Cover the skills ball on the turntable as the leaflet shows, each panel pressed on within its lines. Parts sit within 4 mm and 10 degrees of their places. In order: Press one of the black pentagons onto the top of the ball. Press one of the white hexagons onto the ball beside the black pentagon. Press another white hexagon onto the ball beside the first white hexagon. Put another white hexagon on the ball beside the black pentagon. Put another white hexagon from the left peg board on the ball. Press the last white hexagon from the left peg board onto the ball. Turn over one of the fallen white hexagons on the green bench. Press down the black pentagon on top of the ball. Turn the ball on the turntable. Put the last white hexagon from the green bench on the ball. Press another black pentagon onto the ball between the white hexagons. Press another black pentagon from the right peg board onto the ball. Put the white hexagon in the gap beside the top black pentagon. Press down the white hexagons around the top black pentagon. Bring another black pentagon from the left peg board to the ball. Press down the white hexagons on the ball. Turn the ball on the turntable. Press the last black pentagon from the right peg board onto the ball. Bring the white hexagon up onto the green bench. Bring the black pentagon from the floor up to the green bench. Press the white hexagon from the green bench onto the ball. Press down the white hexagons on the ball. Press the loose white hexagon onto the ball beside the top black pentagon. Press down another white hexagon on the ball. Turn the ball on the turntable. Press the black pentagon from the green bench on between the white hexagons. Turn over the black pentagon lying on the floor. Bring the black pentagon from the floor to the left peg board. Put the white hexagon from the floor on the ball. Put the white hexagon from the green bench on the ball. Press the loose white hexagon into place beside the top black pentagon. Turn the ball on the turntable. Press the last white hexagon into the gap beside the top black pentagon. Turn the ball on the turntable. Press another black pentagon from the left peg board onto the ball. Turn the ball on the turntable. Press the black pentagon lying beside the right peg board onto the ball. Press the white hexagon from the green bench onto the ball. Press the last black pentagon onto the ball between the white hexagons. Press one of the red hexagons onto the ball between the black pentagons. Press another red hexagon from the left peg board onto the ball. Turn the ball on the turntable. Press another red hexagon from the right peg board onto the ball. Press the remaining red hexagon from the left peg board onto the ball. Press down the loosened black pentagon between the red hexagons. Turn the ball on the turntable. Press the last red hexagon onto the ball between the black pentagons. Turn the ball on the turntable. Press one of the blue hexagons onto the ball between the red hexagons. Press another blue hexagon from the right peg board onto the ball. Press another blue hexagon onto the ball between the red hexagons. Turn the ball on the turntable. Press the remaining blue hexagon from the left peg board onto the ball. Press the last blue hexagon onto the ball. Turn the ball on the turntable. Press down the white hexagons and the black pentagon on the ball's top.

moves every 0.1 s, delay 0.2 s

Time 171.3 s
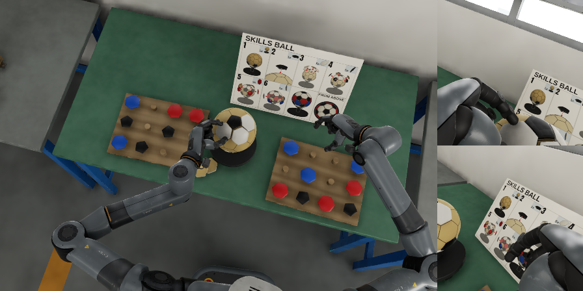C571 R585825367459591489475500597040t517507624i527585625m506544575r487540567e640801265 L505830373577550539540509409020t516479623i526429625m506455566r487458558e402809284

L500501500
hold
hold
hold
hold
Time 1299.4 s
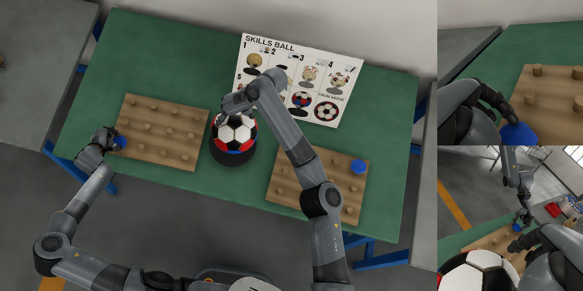C571 R515825382501600500400501491067t517490622i529602625m506544575r487540567e574791309 L411880383540591513542494409020t516479623i526430625m506455563r486457557e396794274

R500494501500528500500t500504501i500495501m500500499r500500499 Lt502487498i499512497
R500495501500528500500t500508501i499491501m500500497r500500497
R499497500500528501500t500515502i499486502r500500497 L500503501t502489498i499510498
R500498500500528501500t500512501m500500497r500500497 Lt501490498i499509498
R500499501500527500500t500490498i501509498m500500503r500500503 Lt501491498i499508498
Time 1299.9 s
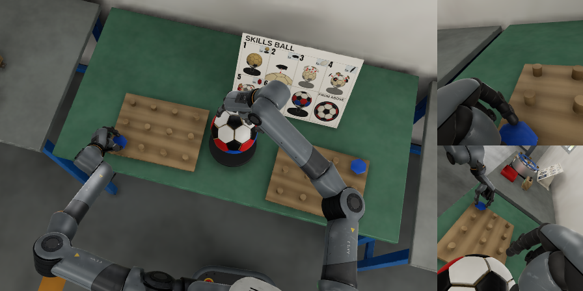C571 R515821382501600500409501541054t517499625i528595626m506544574r487540565e589798306 L411880383540591513542494409020t516479624i526429625m506455563r486457556e396794274

R500500501500527500500 Lt501492499i499507499
R499501501500528500500
R499502501500528500500 Lt501490498i499509498
R499502501500528500500
R499503500500526500500 Lt501492499i499507498
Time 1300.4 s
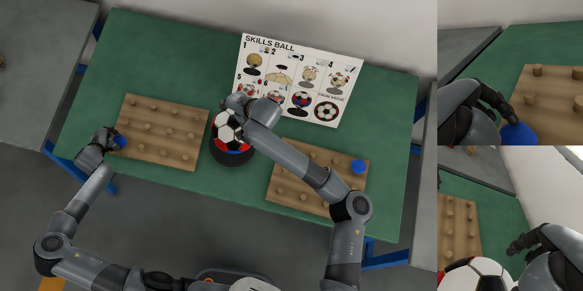C571 R515821382500600500442500582059t517496624i528598625m506544575r487540567e593800305 L411880383540591513542494409020t516479624i526430625m506455563r486457556e396795274

R499504500500523500500 Lt501493499i499506498r500500501
R500504501500519500500 Lt501492499m500500501
R500504501500516500500 Lt501490498i499508498
R500505500500512500500 Lt502485497i499513497
R500505500500508500500 Lt502482496i499515496
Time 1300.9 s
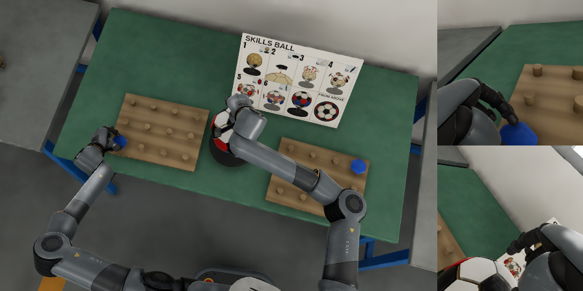C571 R515822382500600500485500599061t517494624i528599625m506544575r487540567e590800306 L411880383540591513542494409021t516480623i526430625m506455564r486457557e396795274

R499504501500504499500 Li499516496m500500499
Lr500500499
R500501501500500500500 Li499515496
R500501500 Lt502483497
Lt502485497i499513496
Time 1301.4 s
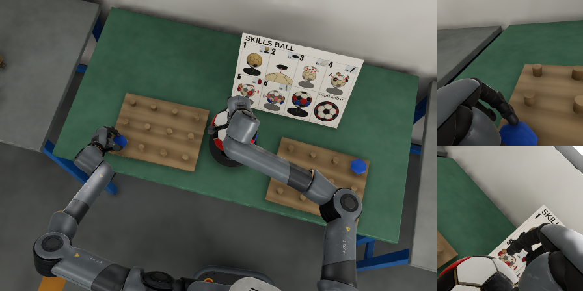C571 R515824382500600500498500600061t517494624i528599625m506544575r487540567e587801306 L411880383540591513542494409020t516480623i526430625m506455564r486457557e396795274

R501502500 Lt502486498i499512497
R503506499 Lt502487498i499511497
R505508498e508501498
R505509498 Lt502488498
R503509499 Li499510498
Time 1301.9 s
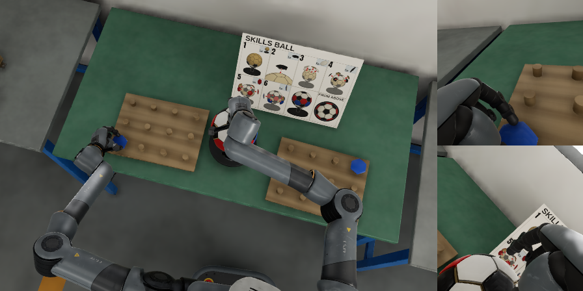C571 R516825382500600501498499600061t517494624i528599625m506544575r487540567e588802306 L411880383540591513542494409020t516480624i526430625m506455563r486457556e396795274

R501511500
R500511501 Lt502489498
R499510501 Li499509498
R499508501499495500500 Lt501490498i499508498
R500507501499486500500
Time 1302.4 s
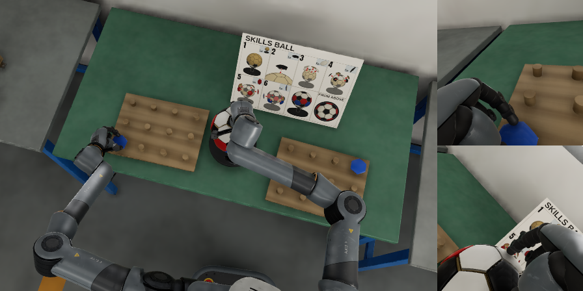C571 R517830381500600501498499600061t517493624i528599625m506544575r487540567e591804305 L411880383540591513542494409020t516479624i526430625m506455563r486457556e396795274

R500506502499475499500 Lt501491498
R499505502499466499500t500503501i500496501
R499505502499461500500 Lt501489498i499510497
R499505502499459500500t499504501i499495502 Lt502487498i499512497
R498505502499460500500t499505501 Lt502485497i499514496
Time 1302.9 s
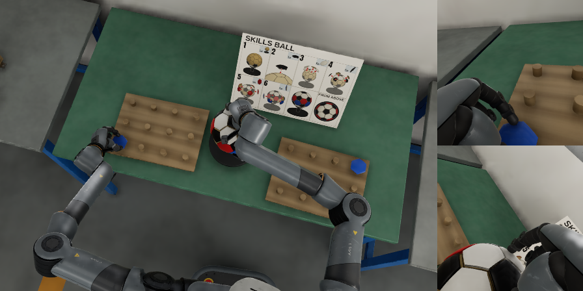C571 R517831381501600500465500594065t518491623i529602624m506544575r487540567e595804304 L411880383540591513542494409020t516479623i526429625m506455563r486457556e396795274

R498505502499463500500i499493502 Lt502482497i499516496
R498505501500468500500
R498505501500475500500t498506500i499493501
R498505500499484499500i499492501 Lt502484497i499515496
R499505500t499507501 Lt502487497i499512497
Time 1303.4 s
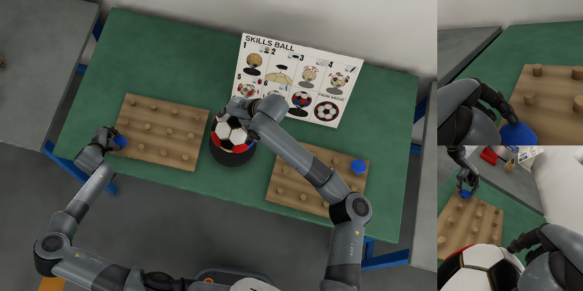C571 R516831382499600501413499550065t517491623i529601625m506544575r487540567e593802304 L411880383540591513542495409020t516479624i526430625m506455563r486457556e396795274

Rt500508501 Lt502490498i499509498
Rt500508502i499492502 Lt502492498i500508498
Rt500509502i499491502 Lt501493499i499507499
R500503501t500506502i499493502 L500501501t501492499r500500501
R500500501t500507502i499492502 L500499501t501489498i499511497
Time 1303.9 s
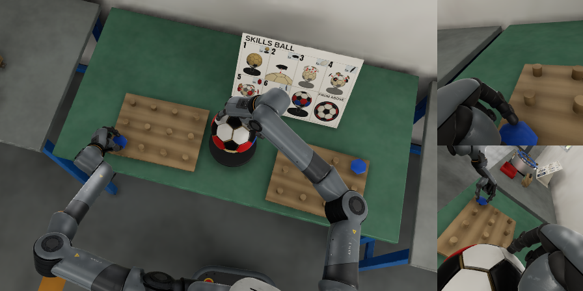C571 R516831382499600501407499538064t516492622i529601624m506544575r487540567e591801305 L411880383540591513542494409020t516479624i526429625m506455563r486457556e396795274

R500497500t501504502i500496502 L500496501t501488498
R500493500 L501492500500499500500t501491499i499508498
R501489500t501502501i500498501 L503486499499498498500t502495499i500505499m500500501
R501487499t501499500i500501500 L504483498497497496500t502496499i500504499m500500503r500501502
R506484497500503501500t500496499i500504499e508493499 L506482498495495493500
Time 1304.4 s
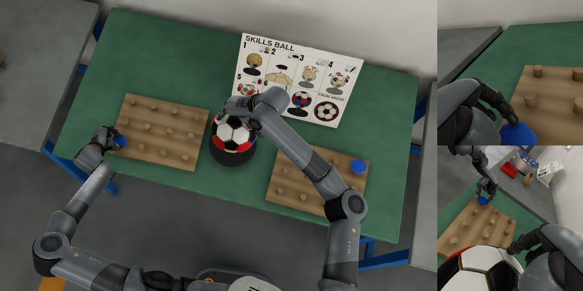C571 R516829382500600500407500538061t516494624i528598626m506544575r487540567e591800306 L411879383540591513543494410020t515479624i526430625m506455563r486457557e395793273

R513480496499508502500t500496499i500505499e518493495 L510483497492493489500m500501503r500501503
R522482494499514503500 L514484495490491486500t501493499i500506499r500500501
R528487492499519505500t500499500i500501500 L517484494489490485500t501491499i499508499m500500499
R536492489499522506500t500506501i500495500 L520485493489489484500r500499498
R545497486498524506500t500512501i499490500 L522487493489489484500t501490499i499510498m500499498
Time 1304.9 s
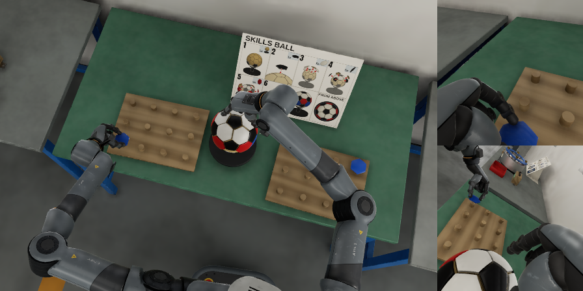C571 R521820381498600499413498548065t517491623i528601625m506544575r487540567e598798304 L416870381554584508550476417020t516479623i526429625m506456567r487458560e396787273

R551503484498525506500t500511500i499490499 L524488492489489484500t501493499i499507498m500499498r500499498
R555507484498525506500i499491499 L526489492489489484500
R557511483498524506500t500505499i499490500e543507458 L528491492489490484500t502496499i500504499m500500501r500501500
R556515483498523505500t500510500i499488500e538506456 L530493491489490484500m500501503r500501502
R555517483498522505500t500512500i499488500e532506455 L531494490489489484500r500501503
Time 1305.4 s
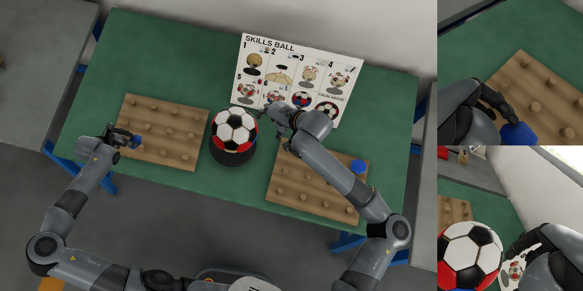C571 R546819373486599501444491582047t517503624i527589625m506544575r487540567e622804288 L429862377576565506553444436020t516479624i526429625m506455564r486457557e396784273

R555519484499521505500t500510500i500495500e528503454 L532494491489489484500m500501502
R555521485499520505500t500503500 L533495492489490484500t501494499i500505499
R555523485498520505500t500501500i500495499m500500499r500500499 L534496492489490484500i500506499r500500499
R554524485498521505500t500498500i500498500m500500499r500499500 L535496492489489484500t501493499m500500499
R553526485498521504500t500503500m500500499r500499500 L534497493489489484500
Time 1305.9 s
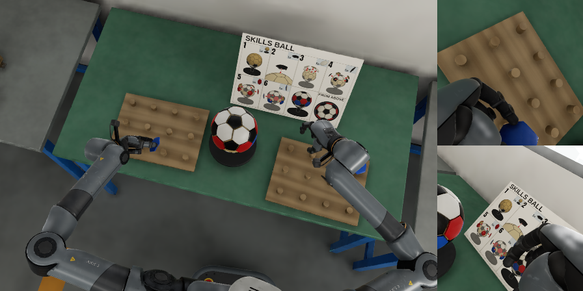C571 R576829364477597507483489598029t517515624i526576625m506544575r487540567e639806262 L447857372590541512542418461020t517479623i526429625m506456567r487458560e396784273

R552527486498521504500t500505500i500497500r500500499 L534498494489490484500m500499498r500500499e502503507
R551529487499522505500t500512498i499489498m500500498r500500498 L534498495489490484500
R550532488499523505500t500501500i500499500m500500501r500501500 L533498497490489484500
R549534489498524505500t500499500i501504501r500500501 L532500497489489483500
R545535491498525506500 L531500499489489483500
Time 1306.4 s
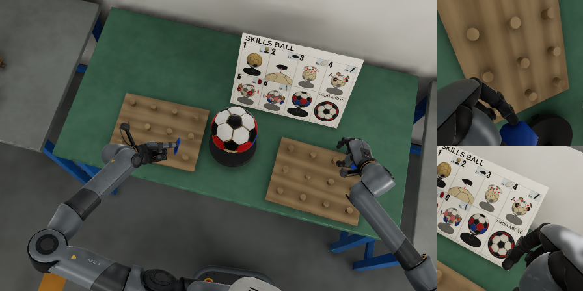C571 R605843357472595515525492597021t517519624i526570624m506544574r487540566e645804240 L467854369595517525520403487020t516479623i526429625m506455566r487458559e397785275

R540536493499525506500 L530500501489490484500t501495499i500505499m500501501
R532535496499524505500i500501500 L526500502490490485500r500500501
R522532499499523505500 L523499503491491486500
R513528502499519504500 L520499504492492488500
R506524504499514503500e492521509 L516499506494494491500
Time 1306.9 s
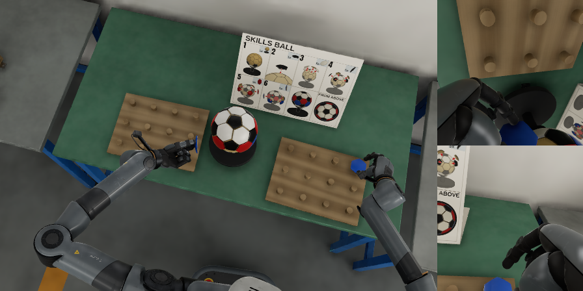C571 R629862353470592526566500575024t517519624i526574625m506544575r487540567e644812232 L483853369590495543490401509020t516479623i526429625m506456566r487458559e398791279

R501518505499510502500e494515509 L513500506496496494500t501494500i500506499
R498514505 L510500506498498497500r500500499
R498508504500502500500 L506499504t501494499m500499499
hold
L500499500500500500500t501496499i500504499m500500501
